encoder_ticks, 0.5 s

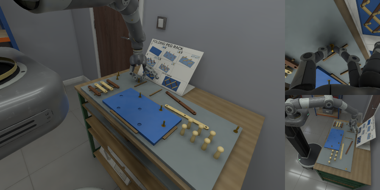R joints -10 79 17 48 -44 63 61, 766 204 51, 5 -6 -100, 66 -75 8, 5, tips 0 -16 176, 30 124 157, 0 12 179, -30 125 157. Torso joints 925. Base. Camera 67 -306 493, 69 46 -56, 59 -80 6
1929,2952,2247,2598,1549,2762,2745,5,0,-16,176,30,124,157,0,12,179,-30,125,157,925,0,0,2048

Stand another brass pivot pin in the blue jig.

1931,2936,2246,2615,1551,2762,2748,0,0,-8,172,30,111,168,0,-1,172,-30,110,169,925,0,0,2048
